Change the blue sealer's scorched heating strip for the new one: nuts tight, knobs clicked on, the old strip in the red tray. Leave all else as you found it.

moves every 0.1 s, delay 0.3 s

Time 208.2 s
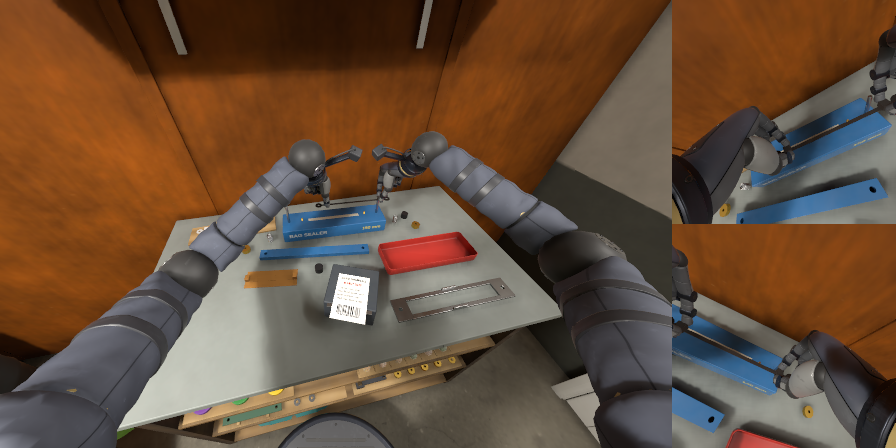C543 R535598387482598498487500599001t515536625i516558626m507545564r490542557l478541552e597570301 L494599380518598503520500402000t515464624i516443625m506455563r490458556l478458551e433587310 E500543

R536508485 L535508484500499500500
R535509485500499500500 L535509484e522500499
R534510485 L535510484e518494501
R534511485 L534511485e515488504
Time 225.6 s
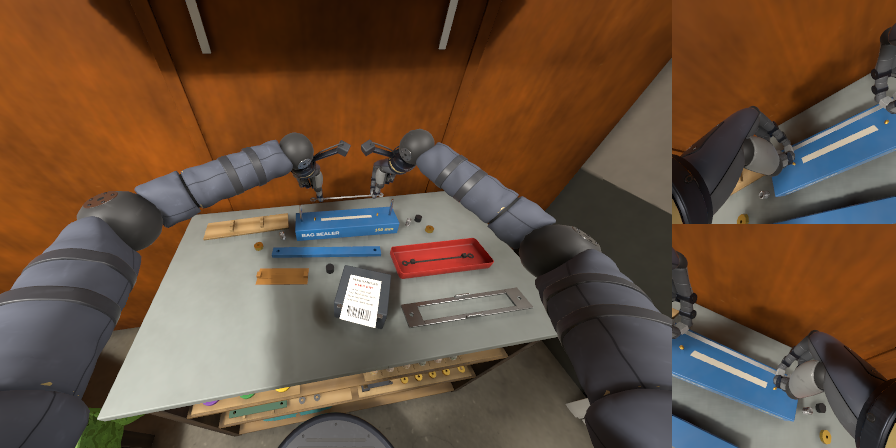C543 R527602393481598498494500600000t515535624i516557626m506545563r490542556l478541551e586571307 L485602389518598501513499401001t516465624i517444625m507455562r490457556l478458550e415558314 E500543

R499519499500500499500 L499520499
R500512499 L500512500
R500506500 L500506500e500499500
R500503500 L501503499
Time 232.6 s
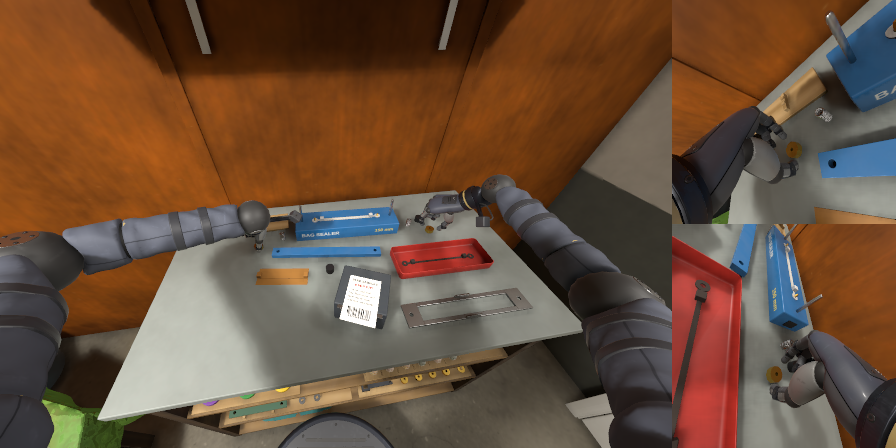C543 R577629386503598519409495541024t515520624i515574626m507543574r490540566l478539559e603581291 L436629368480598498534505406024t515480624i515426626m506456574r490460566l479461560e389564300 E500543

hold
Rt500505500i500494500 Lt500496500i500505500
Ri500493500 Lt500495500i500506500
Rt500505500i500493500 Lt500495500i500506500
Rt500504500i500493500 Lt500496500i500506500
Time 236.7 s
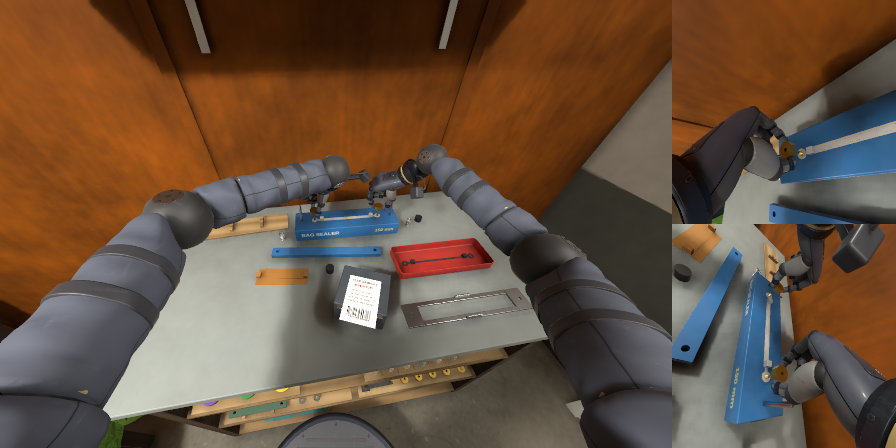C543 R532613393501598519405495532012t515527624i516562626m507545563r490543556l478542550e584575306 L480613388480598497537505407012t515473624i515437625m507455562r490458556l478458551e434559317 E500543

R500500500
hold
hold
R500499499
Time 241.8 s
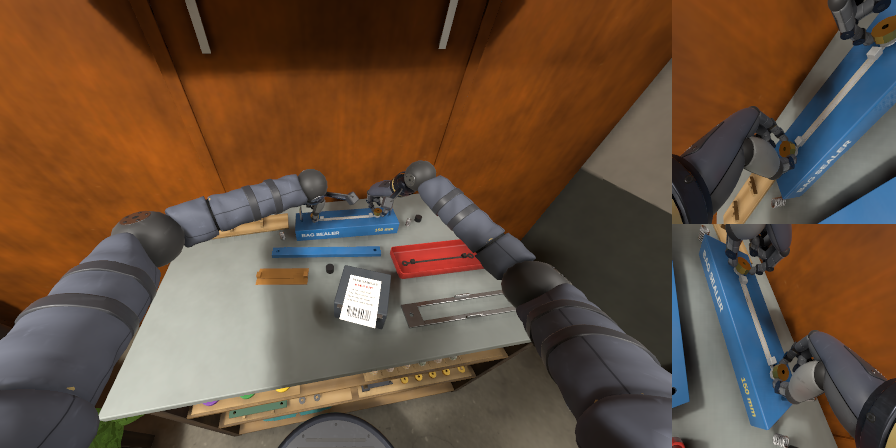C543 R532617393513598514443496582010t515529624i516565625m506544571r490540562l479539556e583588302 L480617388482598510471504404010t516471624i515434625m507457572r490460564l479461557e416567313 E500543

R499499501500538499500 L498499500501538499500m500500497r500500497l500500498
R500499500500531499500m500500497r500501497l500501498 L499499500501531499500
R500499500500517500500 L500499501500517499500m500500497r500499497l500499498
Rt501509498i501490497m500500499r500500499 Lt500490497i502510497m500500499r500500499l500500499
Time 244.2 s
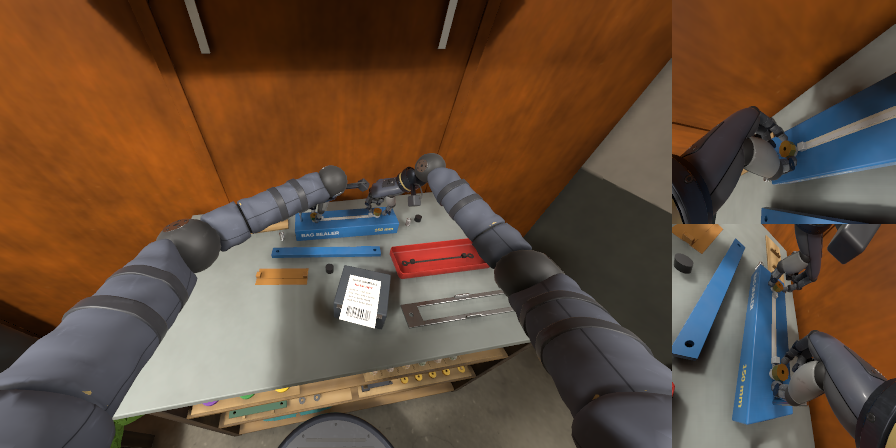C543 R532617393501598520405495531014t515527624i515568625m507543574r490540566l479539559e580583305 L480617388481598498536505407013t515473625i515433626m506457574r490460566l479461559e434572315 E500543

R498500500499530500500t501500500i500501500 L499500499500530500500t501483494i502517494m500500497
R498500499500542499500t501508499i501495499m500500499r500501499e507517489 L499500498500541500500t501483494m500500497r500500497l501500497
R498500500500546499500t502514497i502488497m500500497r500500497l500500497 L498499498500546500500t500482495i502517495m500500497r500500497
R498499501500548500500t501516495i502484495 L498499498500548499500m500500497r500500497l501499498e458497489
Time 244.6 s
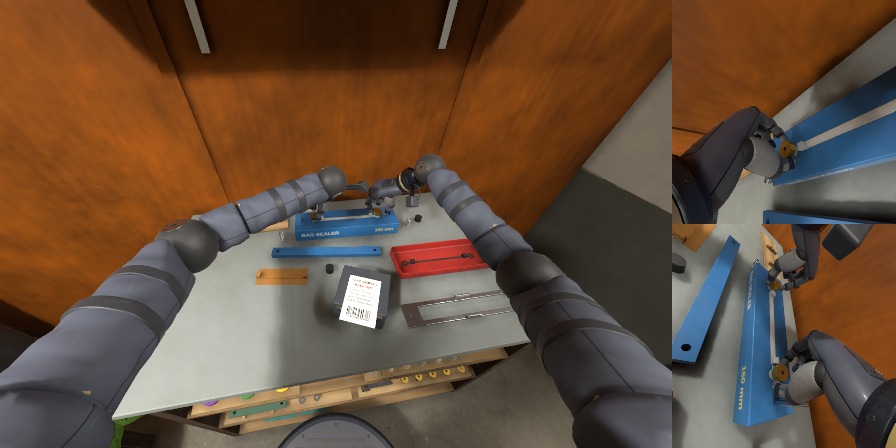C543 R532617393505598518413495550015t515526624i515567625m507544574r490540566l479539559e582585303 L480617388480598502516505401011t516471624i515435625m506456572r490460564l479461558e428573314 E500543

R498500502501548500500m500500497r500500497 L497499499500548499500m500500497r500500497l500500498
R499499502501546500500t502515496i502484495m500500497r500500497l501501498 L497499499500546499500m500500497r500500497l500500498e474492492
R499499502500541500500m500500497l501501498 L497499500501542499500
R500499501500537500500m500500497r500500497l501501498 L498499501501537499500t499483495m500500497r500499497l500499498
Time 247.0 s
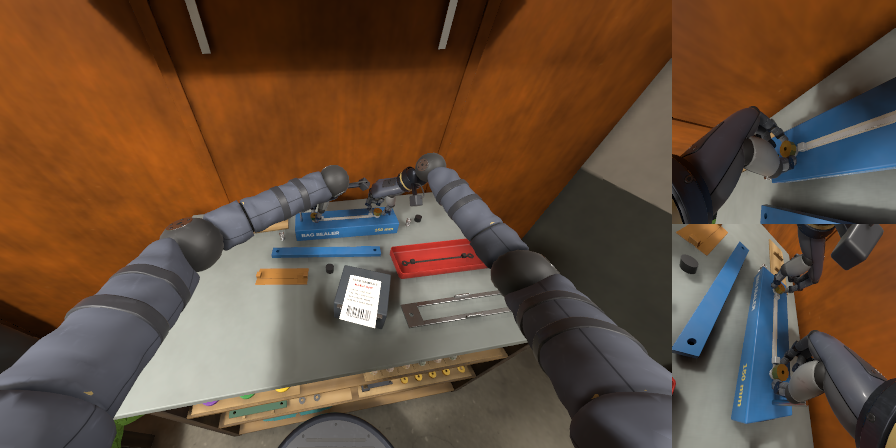C543 R532617393502598519406495534012t515528624i516566625m506544574r490541566l479539559e580584305 L480617388480598499533505406011t515472625i515435626m507457574r491460566l479461559e434572315 E500543

R497500500501545500500t502512497i501489497m500500497r500500497 L499500498500546500500i502518494m500500497r500500497l501499498
R498499500501546500500t502515496i501487497m500500497r500500497l500500498 L499500498500546499500t500483495m500500497l500500498
R498499501500546500500t503515496i502486496m500500497r500500497l500500498 L499499498500545499500m500500497r500500497l500500498e472495491
R498499502500543500500t503516495i502484495m500500497l500500498 L498499499500542499500m500500497l500500498
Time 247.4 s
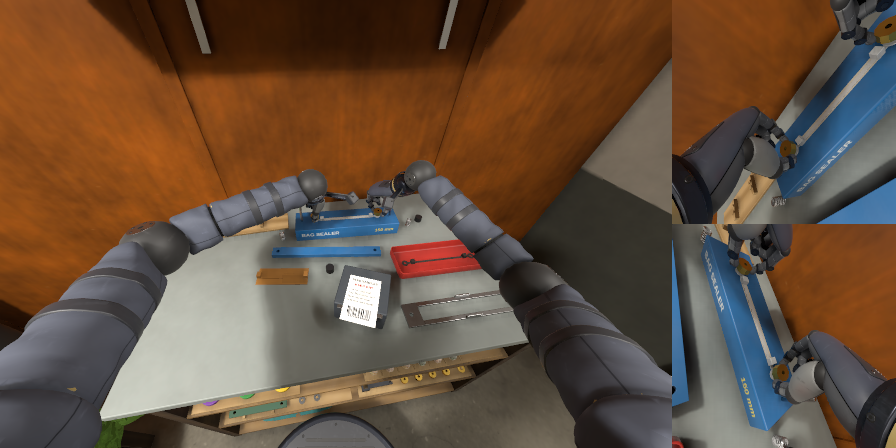C543 R532617393513598515442495581011t514529624i516565625m506544570r490540562l479540555e583588302 L480617388482598510473505404009t516471624i515435626m507457570r491460562l479460556e416572312 E500543

R499499501500539499500m500500497r500501497l500501498 L498499500500539499500m500500497r499500497l500499498
R499499501500532499500 L499499500500532499500e497499499
R500499500500517499500m500500497l500501498 L499499500500517499500t500483495m500500497r500499498l500499498
R500499500t502510498i501491498m500500499l500500499 L500499500t500489497i502511497m500500499r500499500l500500499
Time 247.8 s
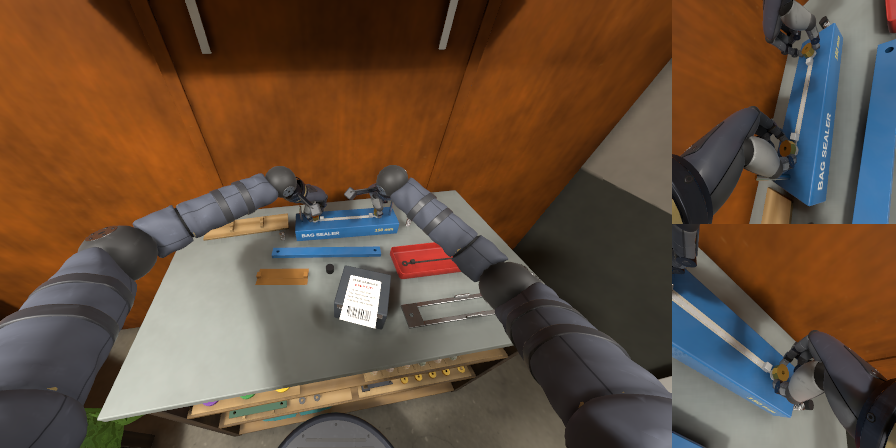C543 R532618393518598505501495600010t514529624i515565625m506544566r490541558l479540553e572590305 L480618387491598518421504438010t516471624i515435626m507456566r490460559l479460553e408571309 E500543

Rt500502500i500498500m500500501r500500501l500500501 Lt499498500i500502500m500500501r500500501l500500501
Rt500499500i500501500 Lt500501500i500499500
Rt500498500i500502500 Lt500502500i500498500
Rt500498500i500502500 Lt500503500i500497500
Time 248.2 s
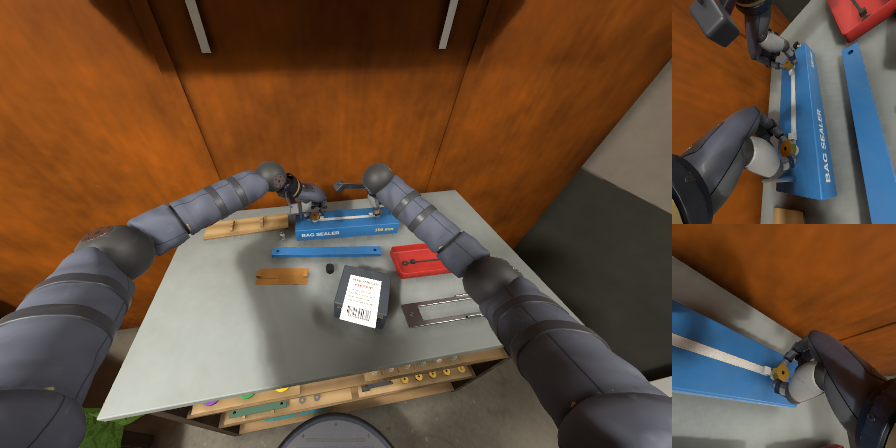C543 R532617393519598502516495599011t514528624i515566625m506544564r490541557l478541552e568589306 L480617388495598519413505451011t516472625i515435626m507457564r490460558l478459552e408570309 E500543

Ri500502500 Lt499504500i500496500m500500502r500500501l500501501
Ri500501500 Lr500500503l501502503
Rt501498500m500499503r500500502l500500502 Lt499501500m499500506r500500504l501501504
R500500499500494500500i500501500m500500506l500500503 L500501500500494500500i500500499m499500506r500501503l501500504
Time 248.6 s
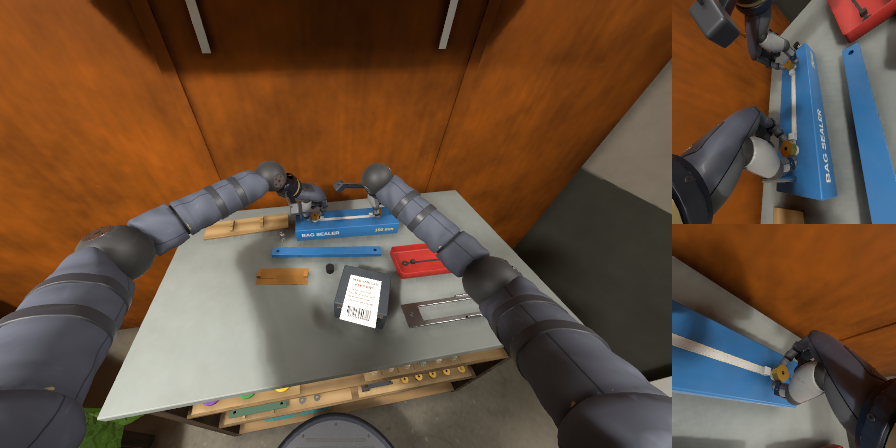C543 R532617393520598502516495599015t514526624i515568625m506544565r490541558l478541553e568589306 L480617388495598519413505451016t516475625i515431626m507457566r490460559l478459553e408570309 E500543

R500500499500479500500m500500506r500498504l501498505 L501501499500479501500m500500505r500500502l500500503e502511498
R501500498500466500500m500500505r500498504 L502500500500466501500i500501500r500500502e508517499
R502500498500459500500m500500502l500500502 L503499501500459500500m500500502r500500502l500500502
R502500498500456501500m500500502r500500502l500500502 L502498501501456500500r500500502
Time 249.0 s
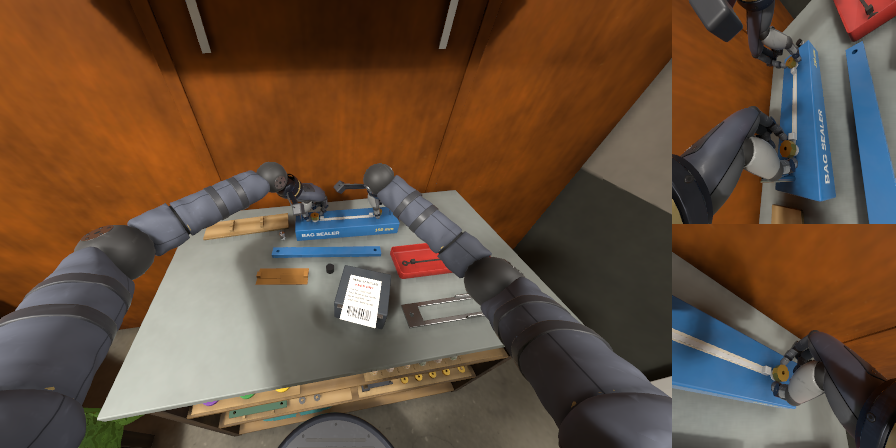C543 R532617393519598504502495600017t515524624i515570625m506543571r491540561l478540556e572589305 L480618387492598518421504439018t515476625i515430625m506457572r490461563l479461558e408572309 E500543

R501500499500454501500m500501502 L501499501501454500500
R502500499500454501500r500501501 L501500502500454500500r500499501
R502499500500454501500r500501501 L501500502500454500500e543495512
R502499500500455501500t501501500r499501501 L501500502500454501500t500498500i500502500
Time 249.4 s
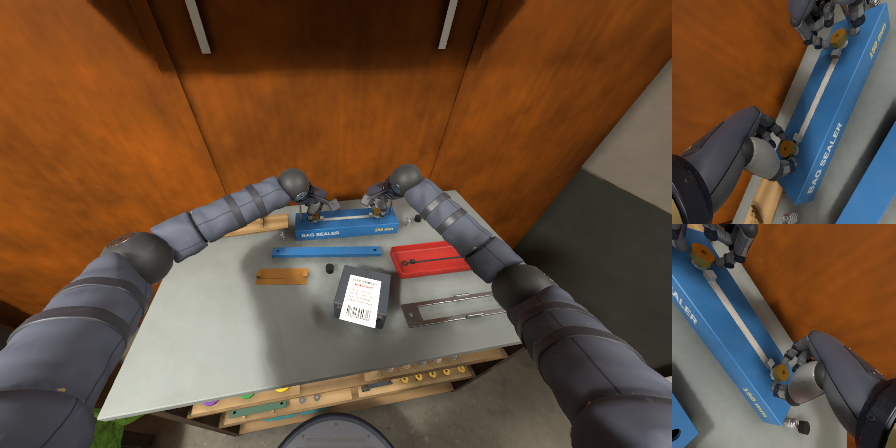C543 R532617393513598515442496582017t515524624i515570625m506543574r491539564l479539559e582589302 L480617388483598510472505404017t515476625i515430626m506457574r490460565l479461560e416575311 E500543

R500498500500466501500t501505500i500495500 L500499501500466501500t500493500i500506500
R500499500t500505500r500500501 L500500500500484501500i500506500
Rt500504500i500495500 Lt499494500i500507500
Rt500502499i500498499 L499500499500501501500t500495498i501505498
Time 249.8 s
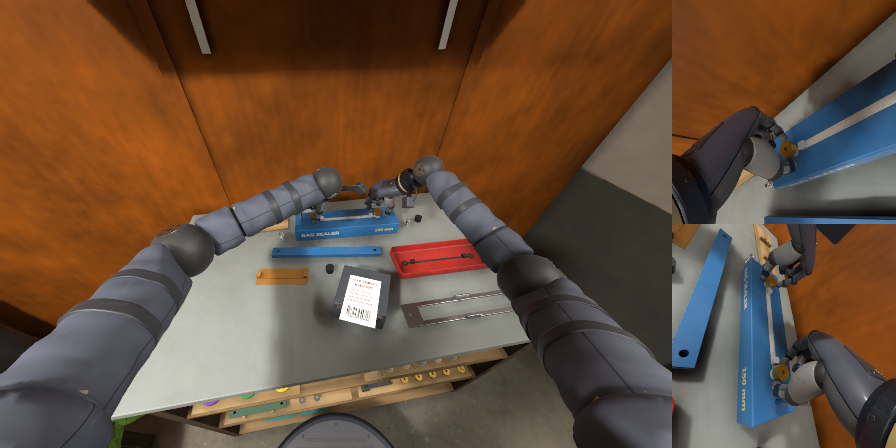C543 R532617393501598519406495534016t515526624i515569625m506544574r490540565l479539559e580583305 L480617388481598498533505406014t515474625i515432626m506457574r490460566l479461560e433574314 E500543

R499500500500512500500t501508498i501492498m500500498r500500499l500500499 L500500499500513500500t501489496i502511496m500500498r500500498l500500498e484499499
R499500500500529500500t501515496i502486496m500500497r500500497l501500497 L500500498500530500500t501483494i503517494m500500497r500500497l501500497
R498500500500541499500t501510498i501491498m500500497 L499499498500541500500t501482495i502517495m500500497r500500497
R498500500500545499500t501507498i501493498m500500497r500500497l501500497 L499499498500545500500i502517495m500500497r500500497l501500497e457500490
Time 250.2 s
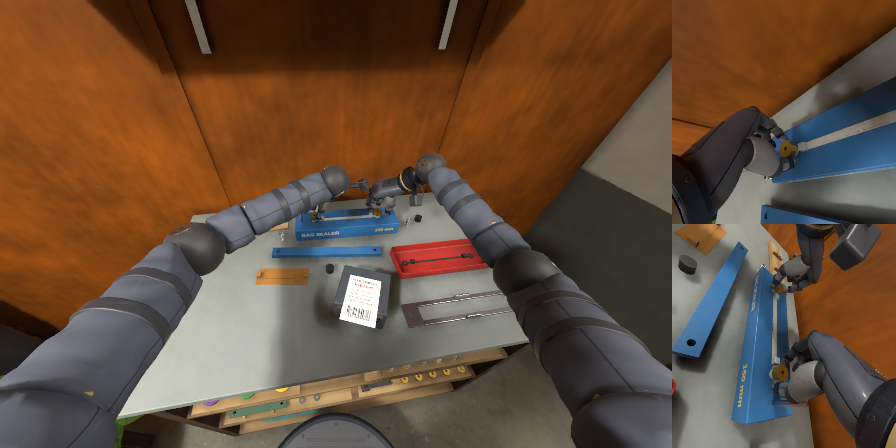C543 R532617393502598519407495537013t515527624i515566625m506544574r490540566l479539559e581584304 L480617388480598499529505404011t516471624i515435625m506457574r490460565l479461559e432574314 E500543

R498500500501546500500t502508498m500500497r500500497 L499499498500546500500m500500497r500500497
R498500501501547500500t502510498i501490498m500500497r500500497l500500498 L499499498500547499500m500500497r500500497l500500498
R499499501500546500500t502511497i501488497m500500497r500500497l500500498 L499499499500546499500m500500497r500500497l500500498e475495492
R499499501500542500500t502513497i502486497m500500497r500500497l500501498 L498499499500541499500
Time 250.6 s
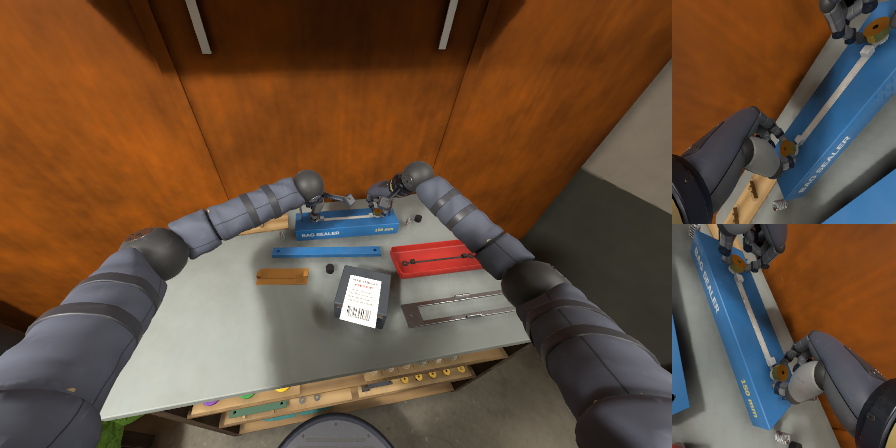C543 R532618393514598514448495585012t515528624i516566625m506544570r490540562l479539556e583588302 L480618388483598511466505406009t516470624i515435625m506457570r490460561l479461556e415574311 E500543

R499500501500538500500t502515496i502484495m500500497l500501498 L499499500500537499500m500500497r500499497l500499498
R500499501500525500500t502516495i502484495m500500497r500501498l500501498 L500499500500524499500e499498500
Rt502514496i502486496 L500499500t500486496i502515496m500500498
Rt501506499i501494499m500500501r499500500l501500500 L500499500500502500500t500494498i501506498m500500501r500500501
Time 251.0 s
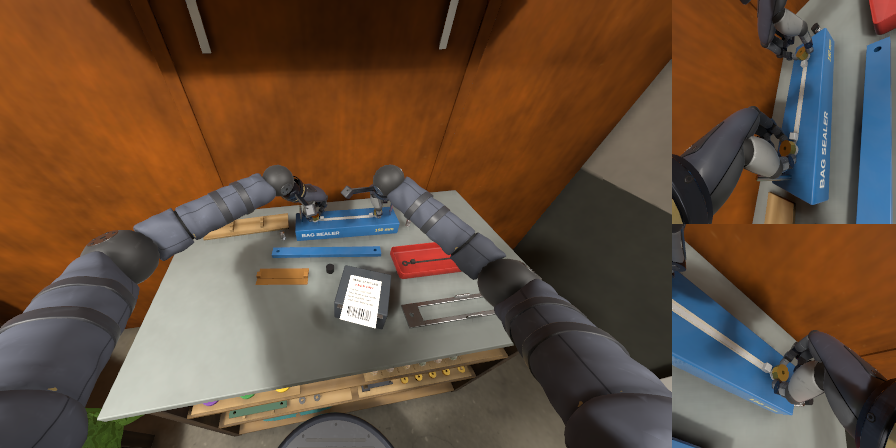C543 R532617393519598504508495600012t515528624i516566625m506544566r491540558l479540553e571588306 L480618387493598518417505444010t516470624i515435625m507457566r491460558l479460553e408573309 E500543

R500499499500499500500t500499500i500501500r500499501l500500501 L501499500500499500500t499500500i500499500r500501501l500501501
R500500499500487500500t500498500i500502500 L501499500500487500500t500501500i500498500e499501499
R500500498500472500500t500497500i500503500 L501499500500472500500t500502500i500496500
R502500498500463500500 L502500500500462500500t500503500i500496500
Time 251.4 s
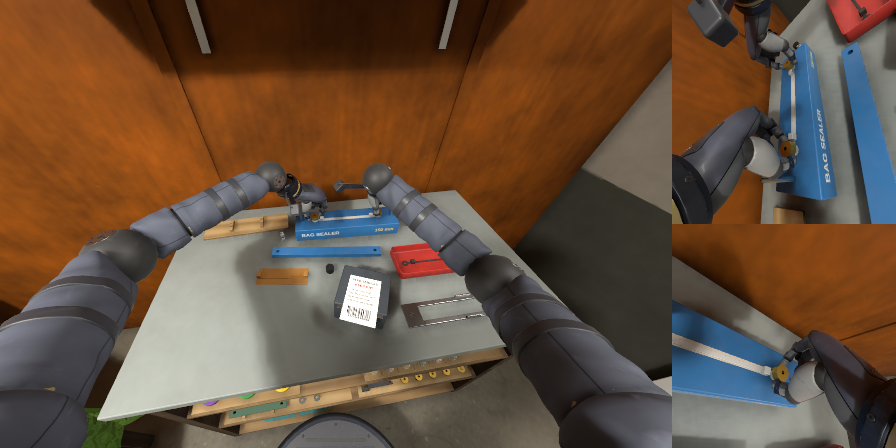C543 R532617393519598502516495599013t515527624i516567626m507544565r490540558l479540552e569588306 L480617388495598519413505450011t516472625i515434625m507457566r491460558l479460553e408572309 E500543

R503501498499457500500m500500502r500500502l500500501 L503500501500457500500i500497500
R502501499499454500500t500499500m500499505l500500503 L502500501500454500500i500499500m500500504r500500502l500500502
R501500499500453501500m500500506r499501504 L501500502500453500500m500500506r499499505l500500504
R502499499500454501500m500500505r499501504l500500503 L500500502500454500500t499501500m500500506
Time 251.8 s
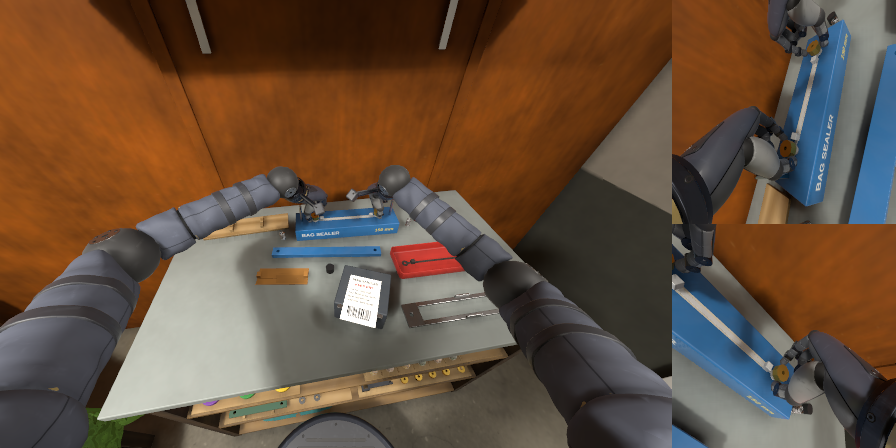C543 R532617393517598511465496594017t515525624i516569626m507544566r491540559l478540553e580589303 L480617388486598514449505414017t516475625i515430626m507457566r491460558l478460553e411572310 E500543

R503499500500455501500i499500500 L501500501500455501500m500500502r500500504l501500504
R501499500500459501500t500505500i499494500m500500502r500500504l501499504 L501500501499459501500t499494500i500506500m500500503r500500504
R500499500501475501500 L500500500499475501500
Rt500505500i500493500 Lt500494500i500506500
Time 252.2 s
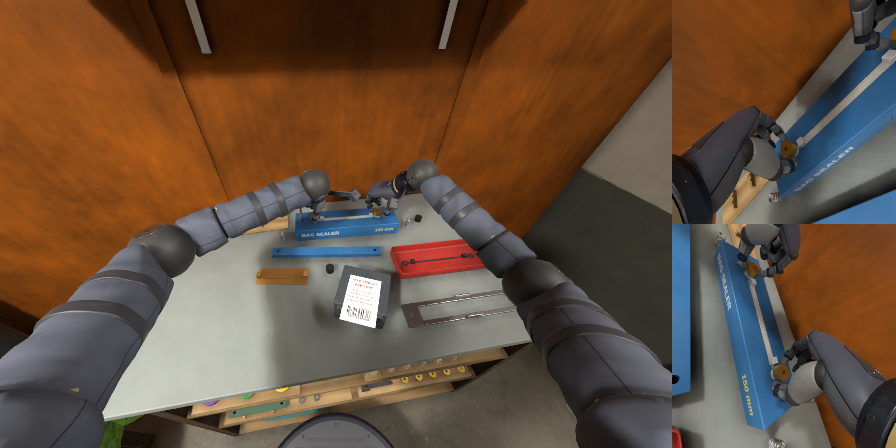C543 R532617393506598518414496551018t515524624i515570626m507543573r490540563l478540557e583585303 L480617388481598503514505401018t515476625i515430626m507457572r490460563l478461558e427573314 E500543

Rt500501500i501496499 L499500499t501496499i501504499
R499500500499505500500t500507498i501490497m500500499r500500498l500500499 L499500499500505500500t501491497i502509497m500499498r500500498l500500499
R499501500499521500500t501514496i503484495m500500497r500500497l500500497 L500500499500521500500t500486495i502515495m500500497r500500497l500500497e475498498
R499501499500536499500t501518494i503482494r500500497e511515489 L500500498500536500500t500487496i502514496m500500497r500500497
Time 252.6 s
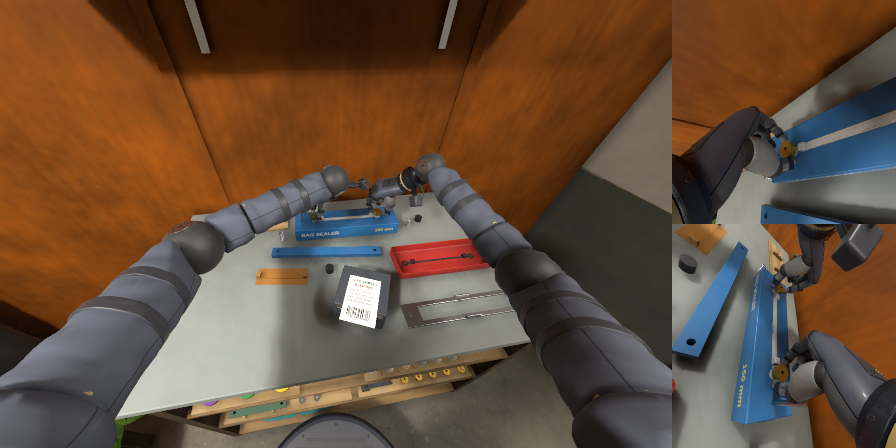C543 R532617393501598520405495531013t515527625i515566626m507543574r490540566l479539560e580583305 L480617388480598498536505407012t515472625i515433626m507457575r490460566l479461559e435573315 E500543

R498500499501543499500m500500497r500500497l501500497e503518490 L499499497500544500500t500486496m500500497r500500497l501500497
R499499500500546500500t504517495m500500497r500500497 L499500498500546500500t500484495i502516495m500500497r500500497
R499499501500547500500m500500497r500500497l501501498 L499500498500547499500t501483495i502517495m500500497r500500497l501499498
R499499501501547500500i503482494m500500497r500500497l500500498 L498499498500547499500m500500497r500500497l500500498
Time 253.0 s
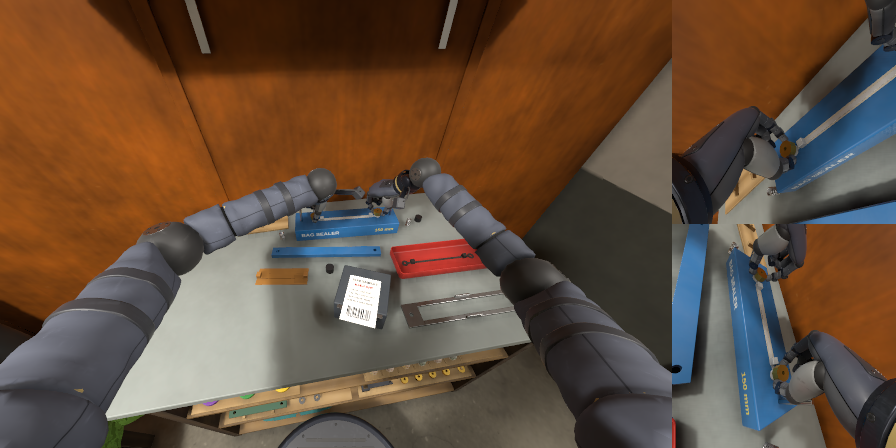C543 R532618393510598517428496569010t513529624i515564625m507544571r490540563l479540557e583588302 L480617388481598506491505401011t516471624i516434625m507457571r490460563l479460556e421573313 E500543

R499499501501544500500 L498499499500544499500m500500497l500500498e479492494
R499499501500540499500t504517495m500500497r500501497l500500498 L498499499500540499500t500483495m500500497r500499497l500500498
R499499500500532499500 L499499500501532499500
R499499499500517499500m500500497r500501498l500501498 L499499500501517499500m500500497l500499498
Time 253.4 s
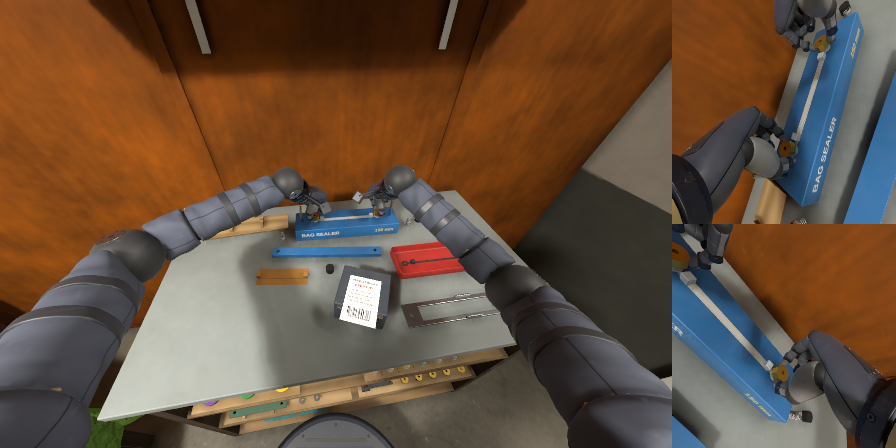C543 R532617393517598508487495599010t514529624i516564625m507544567r490540560l479540554e575590303 L480618387489598516431504428011t516471624i515434625m507456567r490460559l479460553e409571309 E500543

Rt503510498i501489497m500500499l500500499 L500499500t500490497i501510497m500500499l500499499
R500499499t501502500i500498500m500500501r500500501l500500501 Lt500498500i500502500m500500501r500500501l500500501
Rt500499500i500501500m500500502 Lt500501500i500499500
Rt500498500i500502500 Lt500502500i500497500
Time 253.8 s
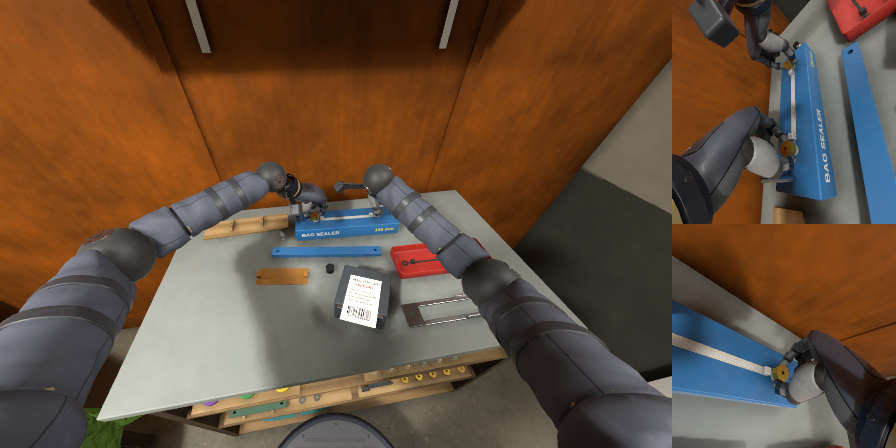C543 R532617393519598503516494599011t514529624i516564626m507544564r490541557l478540552e568590306 L480617387495598520413505451011t516472624i515434625m507456564r490459557l478459551e408571309 E500543

Rt500496500i500503500 Lt500502500i500497500
hold
Rt500498500
R500500500500494500500i500501499m500500504r500500502l501499502 L500500500500494500500t500501500m500500503r500500502l500500502
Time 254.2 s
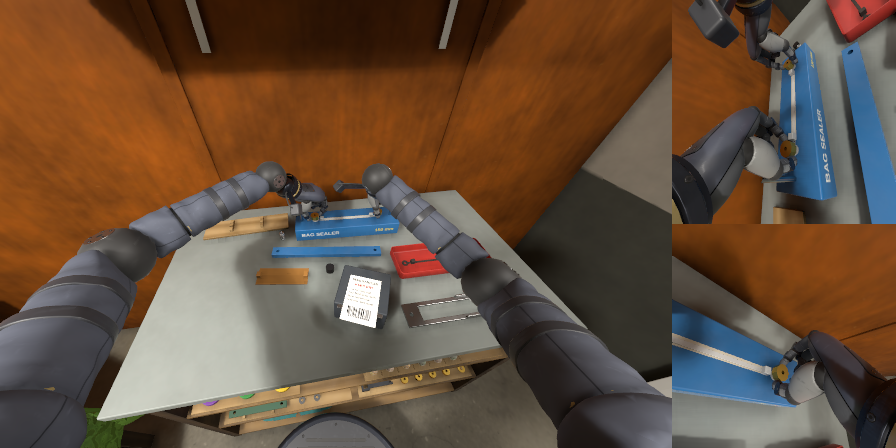C543 R532617393520598502516495599015t514526624i516568626m507544566r490541558l478540553e568590306 L480617388495598520413505451015t516474624i515431625m507456565r490459558l478460553e408571309 E500543

R500500499500480500500t501500500m500500506r500500504l501499504 L501500500499480500500m500500506r500501504l500501504
R501500498500468500500m499500506l500499504 L501500500499467500500t499501500m499500506r500501504e503500501
R502499498500460500500m499500504r500500502l500500504 L503499500500460500500m499500502r500500504l501501504
R502500498499456501500r500500502l500500502 L502500501500457500500m500500502r500499503
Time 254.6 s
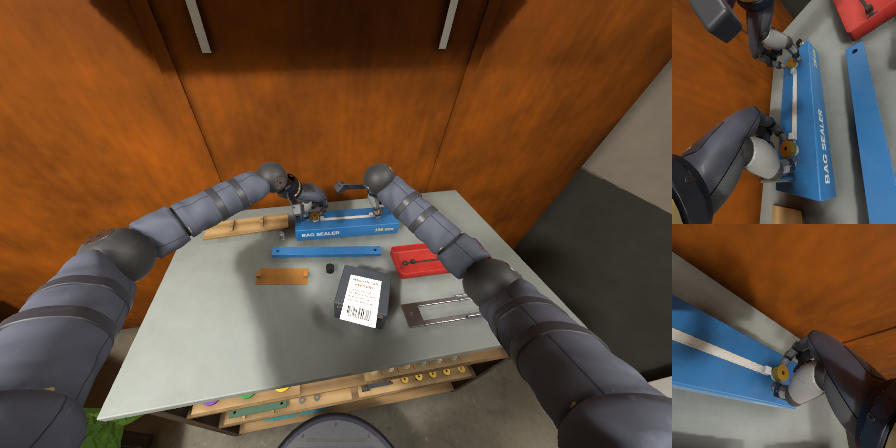C543 R532617393520598504503495600017t514524624i516569625m507544569r490541561l479539555e571590305 L480617388492598518420505440017t516475625i515430626m507457569r490459560l478460555e408571309 E500543

R501500499499455501500i499500500m500500502r500500502l500500502 L502500501500455500500m500500502r500500502
R501500500500455501500r500500502 L501500501500454501500r500500502l500500501
R502500500500454501500r500500502 L501500502500454501500m500500502
R502499500500454501500 L501500502500454501500e549496510
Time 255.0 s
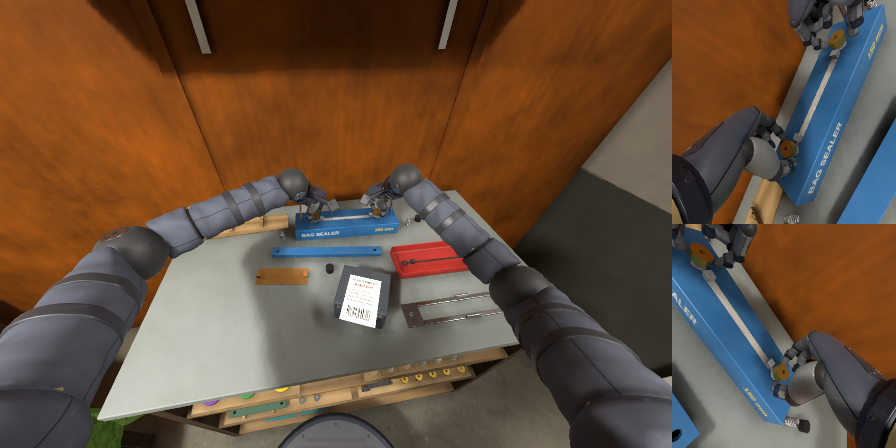C543 R532617393514598514444496583018t515524624i515570625m506543573r490541564l478539559e581589302 L480617388484598510470505405017t515476625i515430626m506457572r491459565l479461559e415572312 E500543

R501498500501464501500t500504500i500496500 L500500500500464501500t500494500i500506500
R500499500501483501500 L500500500500483501500
R499500499500496500500t500504500i500496500 Lt500494500i500506500
Rt500504500i500496500 L499500499t501496499i500504499
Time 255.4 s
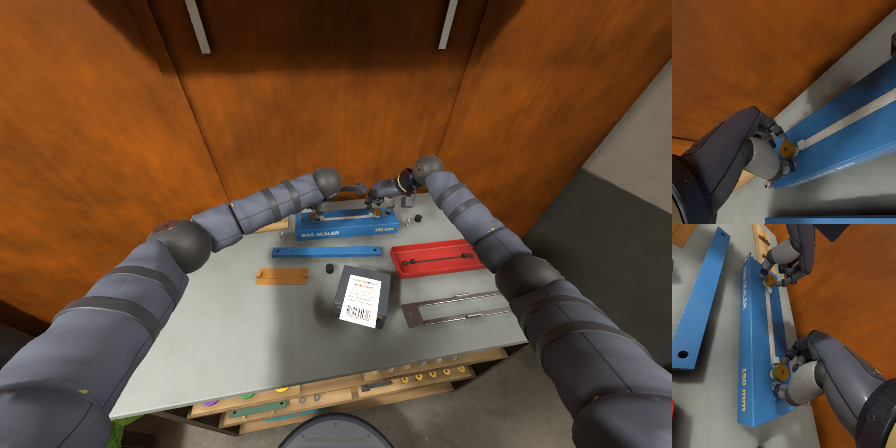C543 R532617393502598520406495534016t515525624i515569625m506543574r490541566l478539560e580584305 L480617388480598499532505405015t515475625i515431626m506457574r491460566l479461559e433571315 E500543

R499500500500511500500t500499500i500496500 L499500499500510500500t501489497i501510497m500500498r499500498l500500499
R499500501500528500500t501499500i501495500 L499500499500528500500t501484495i502517495m500500497r500500497l501500497
R498500500500540499500t501505499i500497499 L499500498500540500500t502482494i503517494m500500497r500500497
R498500500500545499500t502512497i501491497m500500497r500500498l501500498 L499500498500545500500t501482494i503518494m500500497r500500497l501499497e456500490
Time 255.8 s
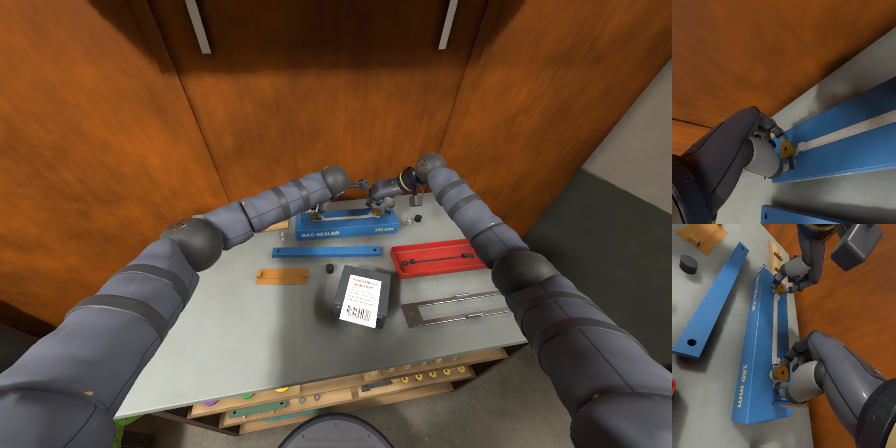C543 R532617393502598519407495536013t514527625i515566626m506543574r490541566l478539560e580584304 L480617388480598499530505405011t515472625i515434626m506457574r490460565l479461559e432572315 E500543

R499501501500546500500t502510498i501493498r500500497 L499500498500546500500t499483495m500500497r500500497
R499500501500547501500t502511498i501491498m500500497l501500497 L499500498500547499500m500500497r500500497l500500498
R499500501501546500500t501512497i501489497m500500497r500500497 L499500498500547499500m500500497r500500497l500500498e473493492
R499500501501543500500t501513497i501487496m500500497r500500497l501500497 L498499499500543499500
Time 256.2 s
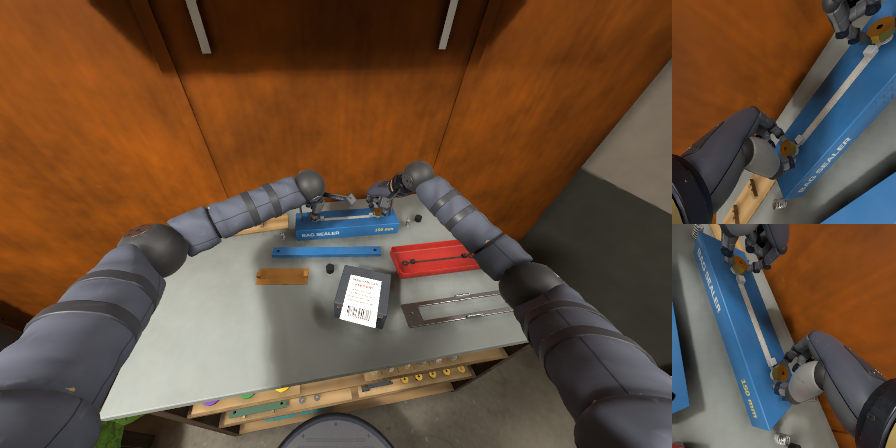C543 R532617393514598514446496584012t514528624i515565625m506543572r490541564l479539558e582588302 L480617388482598511468505405010t517471624i515435625m507457570r490460561l479460555e415572312 E500543

R499500502500539500500t502515496i502485495m500500497 L498499500500538499500m500500497r500499497l500499498
R500499501499526500500t503516495i503483494m500500497r500500497l500500498 L499499500500526499500
R500499500500511499500t502515496i502485496l500500498 Lt500485496i503516495m500500498
Rt501507498i501493498m500500499r500500499l500500499 L500499500500502500500t499493498i501507498m499500500r500500501
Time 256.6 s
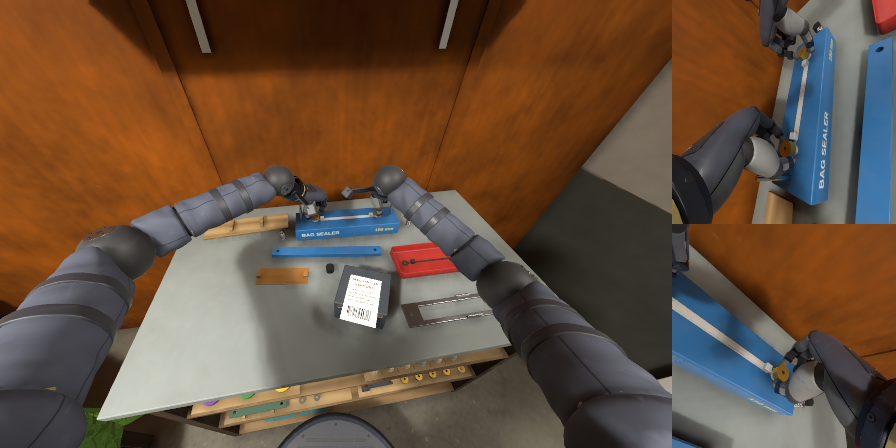C543 R532617393519598504507495600011t514529624i515565625m506544569r491540561l480539555e571589305 L480617387493598518418505443010t516471624i515435625m507457566r490459558l479460553e408570309 E500543

R500499499500499500500t500499500i500501500m500500502r500500502l500500501 Lt499500500i500499500m500500502r500501501l500501501
R500500499499488500500t500498500i500502500r500500502 L501500500500489500500t500502500i500498500
R501500499499473500500t500497500i500502500 L501500501500473500500t500503500i500497500l500500501
R502500498500463500500t500497500i500502500 L502500500500463500500t500503500i500497500
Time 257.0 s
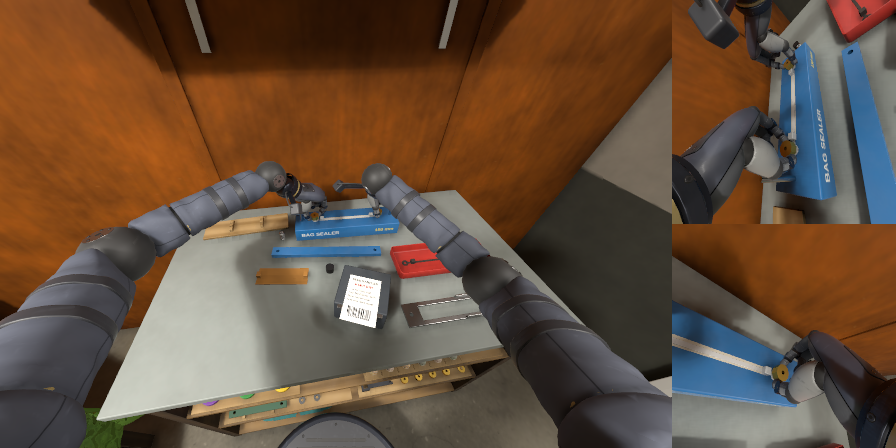C543 R532617393519598502516495599012t514528624i515566625m506544567r491540559l479539554e568589306 L480617387495598519413505451011t516472624i515434625m506457565r491459558l479460552e408571309 E500543

R502500498500459500500m500500501r500500501l501500501 L503499500500459500500
R501500498500456501500m500500502r500500502l500500502 L502499501500456500500r500500501
R501500499500454501500i500501500m500500502 L501500502500454500500t500501500m500500504r500500503l500500502
R502500499500454501500m500500502r499500502l500500502 L501500502500454500500m500500505r500501504
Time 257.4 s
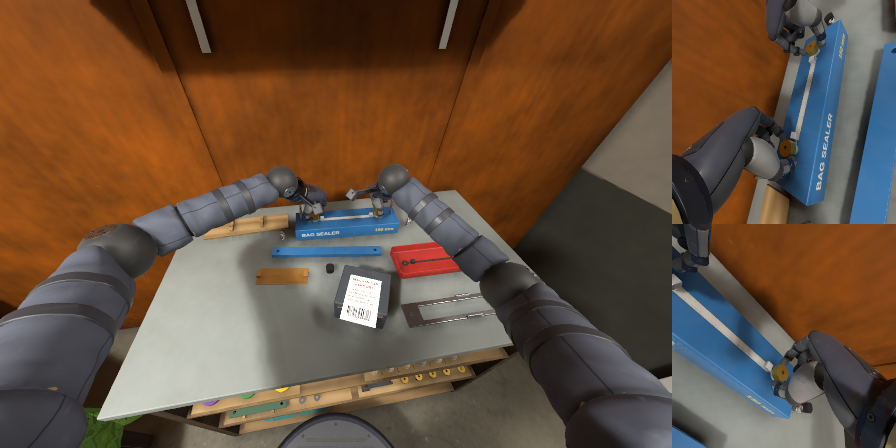C543 R532617393517598510468496595017t514525624i515569625m506544569r491540561l479539555e578590303 L480617388486598514446505416016t516475624i515430626m507457567r491460558l478460553e410570310 E500543

R502500500500455501500t501499500m500500502r499500502l500500502 L501500502500454500500m499500505
R502499500500457501500t501503500i500496500m500500504r500500503l500500503 L501500501500456501500t500496500i500504500m499500504r499500505l501501505
R500499500500471501500t501505500i500495500 L501500500500472501500t500495500i500506500
Ri500495500 L500500499t499495500i500506500
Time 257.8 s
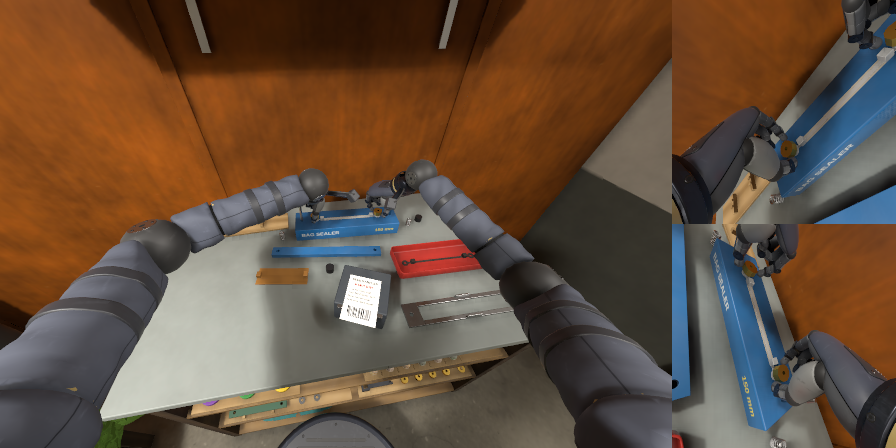C543 R532617393507598519416496554018t514524624i515570625m506543571r490540563l479539558e583586303 L480617388481598503511505401017t516476624i515430626m507457571r491461562l478460555e426571314 E500543

Rt500499500 L498500499499498500500t499498500i500506500
R499500499500503500500t500505498i501493498m500500499l500500499 L499500499499502500500t500497499i501505499
R499501500500517500500t501513496i502488496m500500497r500500497l501500497 L500500499500517500500t500490497i501511496m500499498r500499498l500500498
R499500500500534499500 L500501498500534500500t501484495i502516494m500500497r500500497e462500495
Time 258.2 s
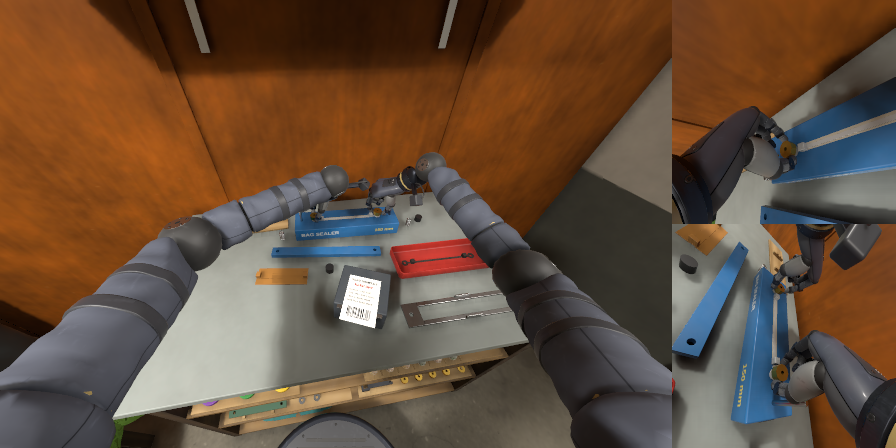C543 R532617393501598520405495530014t515526625i515567626m507543575r491540566l478539560e580583305 L480617388480598498536505407012t515472625i515434626m506457574r490460566l479461560e434571315 E500543

R499500500500543499500t501508499i501494499m500500497r500500497l501501497 L499500497500543500500t501483495i502517495m500500497l501500497
R498500500500545500500m500500497r500500497l501500497 L499499497500545500500t501483495i503517495m500500497r500500497
R499500501500546501500m500500497l500500498 L499500498500546500500m500500497r500500497l501499498
R499500501501546500500i500492498m500500497r499500497l500500498 L499500498500546499500i503518494m500500497r500500497l500500498e470498490
